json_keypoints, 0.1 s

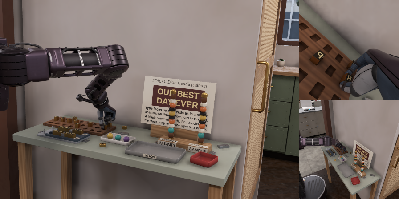R 578 -71 25, 0 0 -100, 99 15 0, 5, tips 13 27 104, 13 53 105, 6 36 60, -8 34 54, -18 33 48. Base. Camera -541 -975 462, 83 51 -21, 53 -85 5
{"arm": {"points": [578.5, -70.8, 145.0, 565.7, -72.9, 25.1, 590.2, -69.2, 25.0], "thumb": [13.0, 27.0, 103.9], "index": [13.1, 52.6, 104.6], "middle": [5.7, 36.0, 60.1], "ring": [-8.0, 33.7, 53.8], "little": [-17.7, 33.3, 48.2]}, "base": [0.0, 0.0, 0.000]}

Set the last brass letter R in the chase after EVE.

{"arm": {"points": [578.4, -70.6, 145.3, 568.1, -72.4, 25.3, 587.8, -69.4, 25.3], "thumb": [14.8, 43.0, 98.4], "index": [15.7, 37.3, 99.1], "middle": [5.7, 36.0, 57.1], "ring": [-8.0, 33.8, 52.5], "little": [-17.7, 33.3, 46.2]}}
